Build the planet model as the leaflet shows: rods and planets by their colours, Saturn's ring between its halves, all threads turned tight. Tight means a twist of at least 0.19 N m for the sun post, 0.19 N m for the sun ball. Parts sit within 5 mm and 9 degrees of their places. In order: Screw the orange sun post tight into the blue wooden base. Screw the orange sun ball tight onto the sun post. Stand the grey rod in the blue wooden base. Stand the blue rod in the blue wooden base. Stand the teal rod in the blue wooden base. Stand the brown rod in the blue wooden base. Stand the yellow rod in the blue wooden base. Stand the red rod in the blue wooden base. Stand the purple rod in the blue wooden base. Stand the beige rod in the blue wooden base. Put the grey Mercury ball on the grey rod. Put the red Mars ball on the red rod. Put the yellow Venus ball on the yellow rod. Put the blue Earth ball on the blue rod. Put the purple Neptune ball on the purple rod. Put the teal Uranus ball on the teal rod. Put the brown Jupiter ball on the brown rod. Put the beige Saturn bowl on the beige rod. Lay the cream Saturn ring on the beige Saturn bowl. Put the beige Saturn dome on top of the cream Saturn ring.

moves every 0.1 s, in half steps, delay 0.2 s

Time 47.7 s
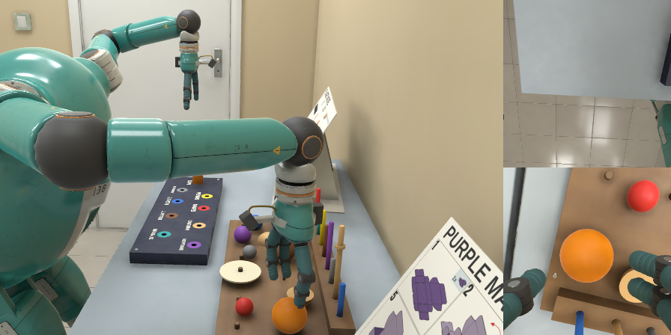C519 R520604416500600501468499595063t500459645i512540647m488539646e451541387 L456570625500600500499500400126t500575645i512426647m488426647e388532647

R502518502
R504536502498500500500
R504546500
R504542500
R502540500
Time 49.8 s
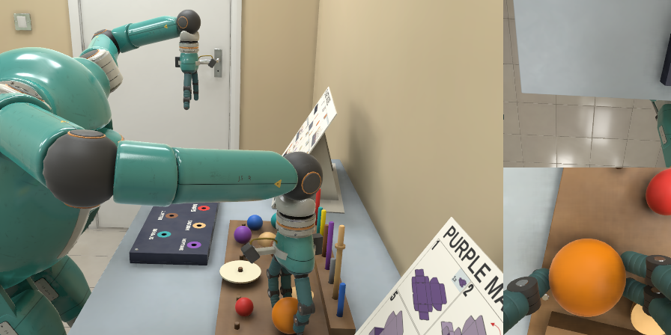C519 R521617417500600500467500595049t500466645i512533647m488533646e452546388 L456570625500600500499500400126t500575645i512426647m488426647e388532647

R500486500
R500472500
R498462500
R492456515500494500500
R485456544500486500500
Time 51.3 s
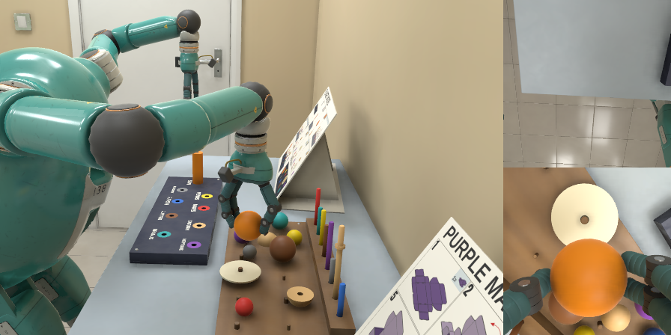C519 R502598465500600500415500552048t500467645i512533647m488533646e463540398 L456570625500600500499500400126t500575645i512426647m488426647e388532647

R458480616502436500500
R458482616502434500500
R458482614500434500500
R458482614500436500500e534488603
R458482616502436502500e527486606
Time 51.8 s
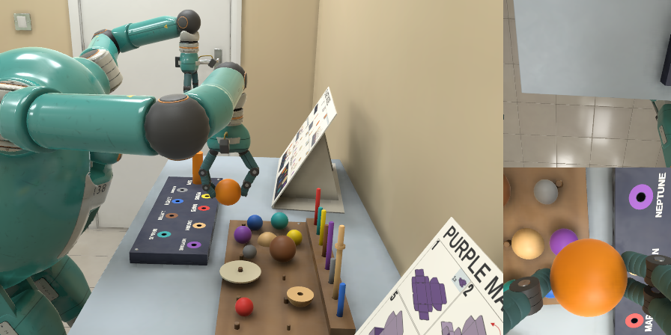C519 R491593495500600500400500495048t500467645i512533647m488533646e476541419 L456570625500600500499500400126t500575645i512426647m488426647e388532647

R458482616502436502500
R456482614500438500500
R456480614500440498500
R458482614502444500500
R458482614502446500500
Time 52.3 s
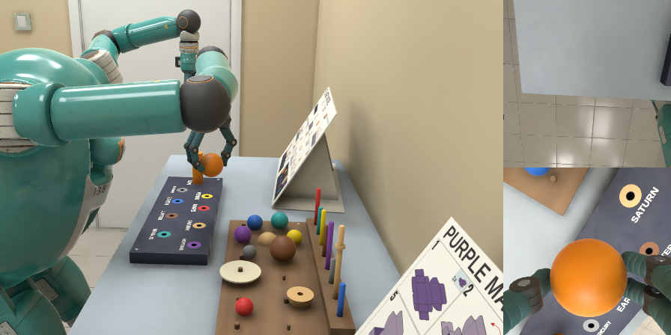C519 R478588529500600500423500436048t500467645i512533647m488533646e483537455 L456570625500600500499500400126t500575645i512426647m488426647e388532647

R456480614502448500500e474482612
R456480614500452500500e462476612
R458484612500458500500
R459490608502462500500
R465500590502470500500
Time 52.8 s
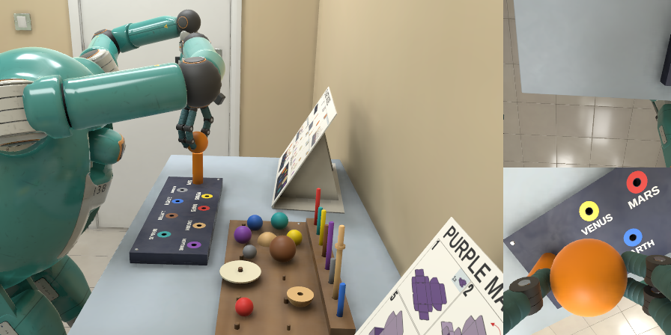C519 R467583557500600499457499410048t500467645i512533647m488533646e477534480 L456570625500600500499500400126t500575645i512426647m488426647e388532647

R476508566502480500500
R487512539502488500500
R494506515
hold
hold
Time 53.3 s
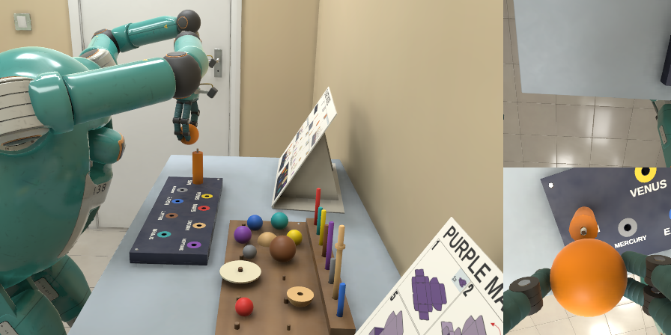C519 R460584575499600500477500403048t500467645i512533647m488532646e466534500 L456570625500600500499500400126t500575645i512426647m488426647e388532647

R502500500
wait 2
R502500500
R506500499
R510500497
R510500497
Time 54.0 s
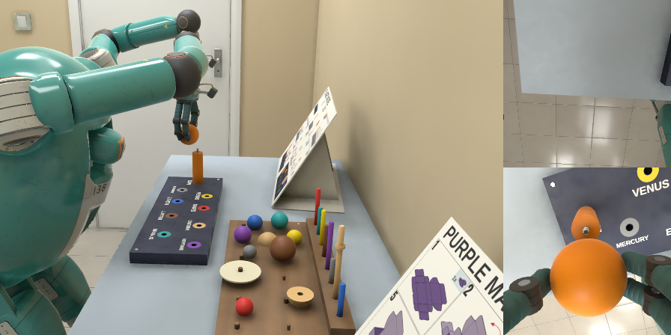C519 R460584575499600500476500403048t500467645i512533647m488532646e466534500 L456570625500600500499500400126t500575645i512426647m488426647e388532647

R510500497
R510500499
R510500499
R510502499
R512502497
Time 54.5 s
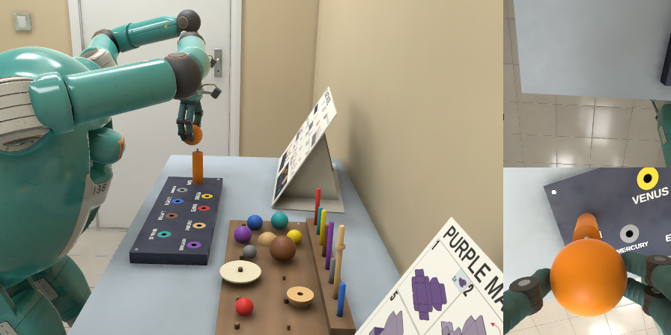C519 R463584575499600500476500403048t500467645i512533647m488532646e466534500 L456570625500600500499500400126t500575645i512426647m488426647e388532647

R510500497
R510500497
R508504499
R506508499
R502510500
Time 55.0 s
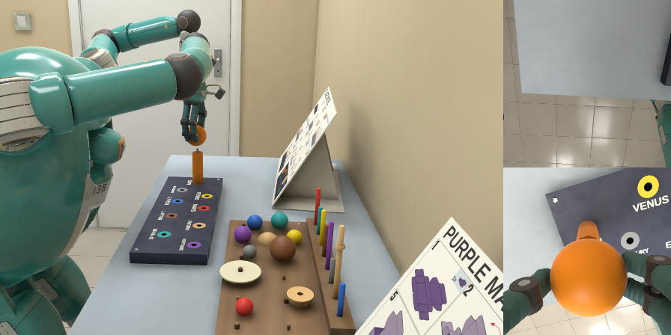C519 R466585574499600500476500403048t500467645i512533647m488532646e467535499 L456570625500600500499500400126t500575645i512426647m488426647e388532647

R500510500
R498510500
R500510500
R500510500
R500508500
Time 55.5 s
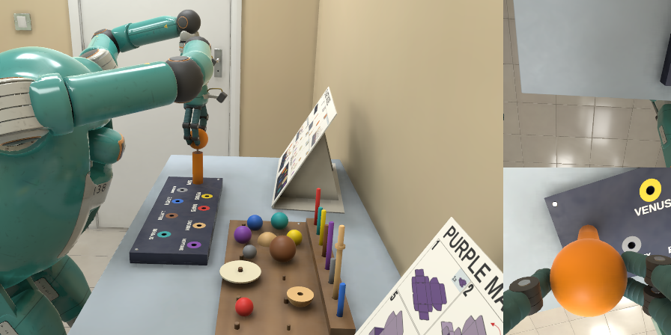C519 R467587574499600500476500403048t500467645i512533647m488532646e467536499 L456570625500600500499500400126t500575645i512426647m488426647e388532647

hold
hold
R502500502500506498500
R502502502500538498500
R502502500500572500500
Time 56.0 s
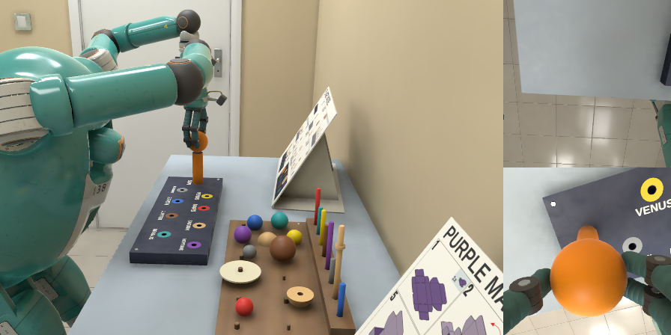C519 R467589574499600500476500403048t500467645i512533647m488533646e467537499 L456570625500600500499500400126t500575645i512426647m488426647e388532647

R502502500500590500500
R502504500500594500500
R502502500500592500500
R502502500500592500500
R502502500500594500500
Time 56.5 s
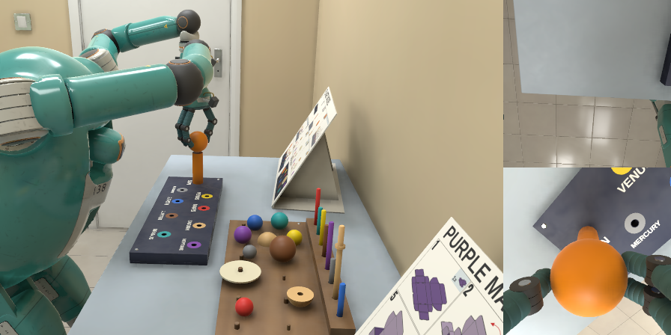C519 R467589574500600500425500434048t500468645i512533647m488533646e467537499 L456570625500600500499500400126t500575645i512426647m488426647e388532647

R500502498500594498500
R500502498500592498500
R500502498500592500500
R500502498500592500500
R500502498500594500500
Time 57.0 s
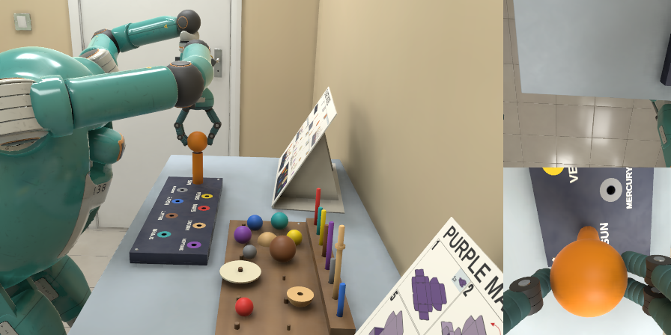C519 R467589574500600500402500521048t500468645i512533647m488532646e467539499 L456570625500600500499500400126t500575645i512426647m488426647e388532647

R500502500500592500500
R500502500500592500500
R498502500498592500500
R498502500498594500500
R498502500500592500500
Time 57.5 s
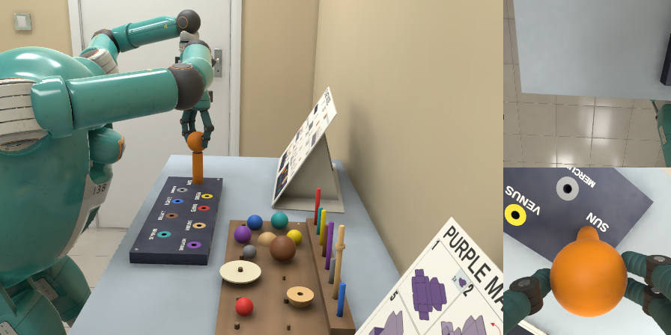C519 R467589573500600500452500588048t500468645i512533647m488532646e467540499 L456570625500600500499500400126t500575645i512426647m488426647e388532647

R498502500500592500500
R498502500500592500500
R498502500498592500500
R498502500498592500500
R498502502500594500500
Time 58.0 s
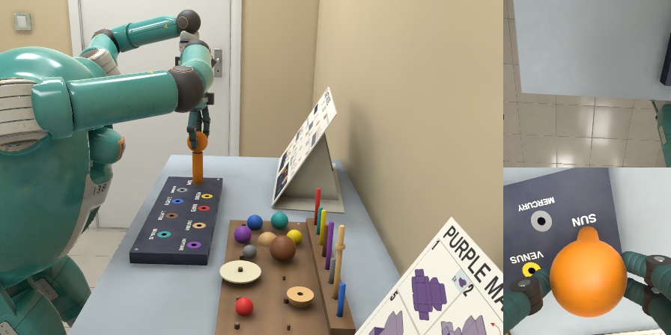C519 R467589573500600500526500597048t500467645i512532647m488532646e467541499 L456570625500600500499500400126t500575645i512426647m488426647e388532647

R498502502500594500500
R498502502500592500500
R500502502500592500500
R500502502500592500500
R500502502500592500500
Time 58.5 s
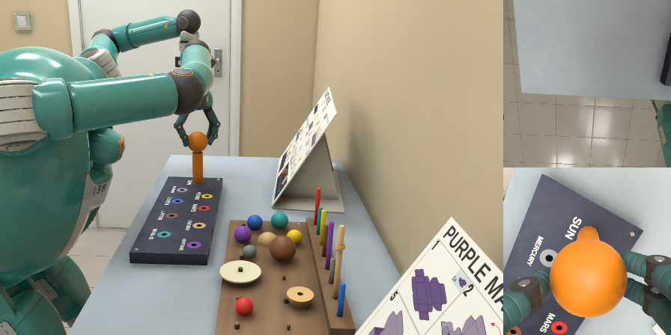C519 R467589573500600500590500544048t500467645i512532647m488532646e467542499 L456570625500600500499500400126t500575645i512426647m488426647e388532647

R500502502500592500500
R500502502500592500500
R500502502500594500500
R502502502500594500500
R502502502500592500500
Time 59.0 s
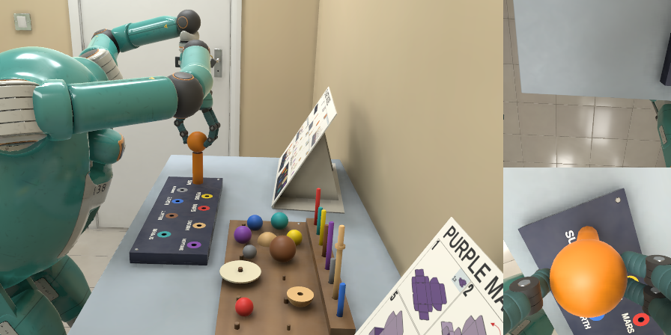C519 R466589574500600500592500462048t500467645i512532647m488532646e467544500 L456570625500600500499500400126t500575645i512426647m488426647e388532647

R502502502500592500500
R502502502500576500500
R502502500500540500500
R502502500500512500500
hold
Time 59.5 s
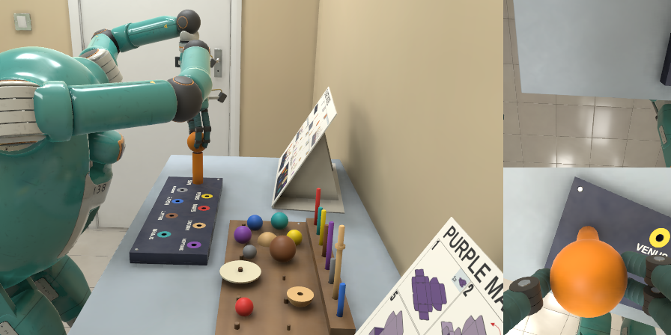C519 R466589574500600500533500406048t500467645i512532647m488532646e466547501 L456570625500600500499500400126t500575645i512426647m488426647e388532647

hold
R502502500500494500500t500508499i500494499m500494499e502492498
R502502500500482500500t500501500i500499500m500499500e504482497
R500500500500446500500t500499500i500501500m500501500
R500500500500408500500t500497500i500503500m500503500e502486496
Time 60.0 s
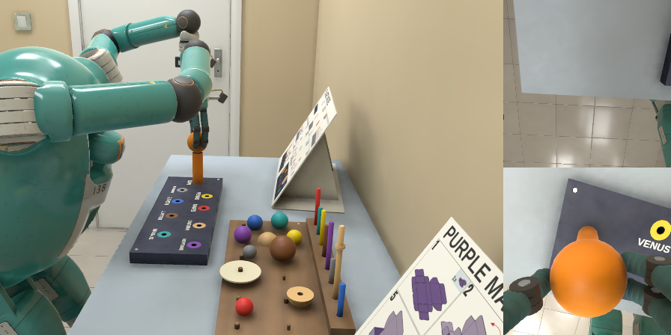C519 R466589574500600500533500406048t500467645i512533647m488533646e467545500 L456570625500600500499500400126t500575645i512426647m488426647e388532647

R500502500500388500500t500496500i500504500m500504500
R500500500500386500500t500497500i500503500m500503500
R500500498500388502500t500498500m500502500
R500500498500388502500
R502500498500388502500e502492496
